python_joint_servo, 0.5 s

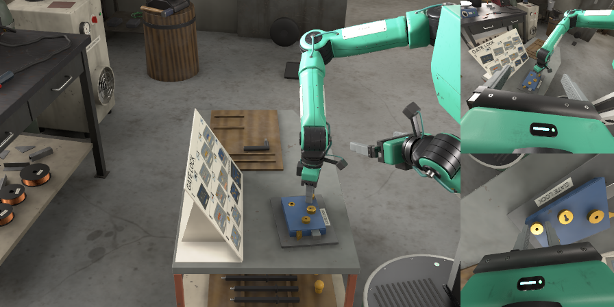R joints 76 20 -107 93 -105 69 -78, 539 -34 54, 0 0 -100, 42 91 0, 34. L joints 22 57 4 118 117 -74 141, 498 285 449, 25 -89 -37, -97 -26 -4, 110. Torso joints 734. Base. Camera 996 1310 1152, -13 -82 -56, -99 16 -1
right.servo_j([1.330, 0.349, -1.862, 1.616, -1.827, 1.212, -1.361])
right.gripper.move(0.034)
left.servo_j([0.392, 1.002, 0.071, 2.060, 2.047, -1.294, 2.457])
left.gripper.move(0.110)
torso.move(0.734)
base.move(0.000, 0.000, 0.000)

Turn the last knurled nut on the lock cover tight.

right.servo_j([1.398, 0.326, -1.954, 1.619, -1.770, 1.149, -2.457])
left.servo_j([0.394, 1.003, 0.071, 2.060, 2.047, -1.294, 2.458])
